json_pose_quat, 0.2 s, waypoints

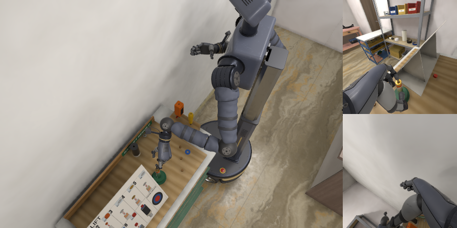R 265 -57 379, -5 96 28, 99 1 15, 96, tips 15 -12 123, 21 106 124, 4 106 125, -13 107 122, -28 104 102. L 282 578 190, 37 34 -87, 67 -74 0, 22, tips 16 -21 106, 17 -72 107, 6 -44 74, -10 -41 65, -21 -39 59. Camera -21 972 1500, 22 -46 -86, -92 -40 -2
{"right": {"position": [0.265, -0.057, 0.379], "rotation": [0.535, -0.380, -0.465, -0.594], "gripper": 0.096, "thumb": [0.015, -0.012, 0.123], "index": [0.021, 0.106, 0.124], "middle": [0.004, 0.106, 0.125], "ring": [-0.013, 0.107, 0.122], "little": [-0.028, 0.104, 0.102]}, "left": {"position": [0.282, 0.578, 0.190], "rotation": [0.094, -0.902, -0.347, -0.239], "gripper": 0.022, "thumb": [0.016, -0.021, 0.106], "index": [0.017, -0.072, 0.107], "middle": [0.006, -0.044, 0.074], "ring": [-0.010, -0.041, 0.065], "little": [-0.021, -0.039, 0.059]}}

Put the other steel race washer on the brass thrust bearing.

{"right": {"position": [0.265, -0.058, 0.379]}, "left": {"position": [0.314, 0.545, 0.179], "rotation": [0.080, -0.920, -0.296, -0.243]}}
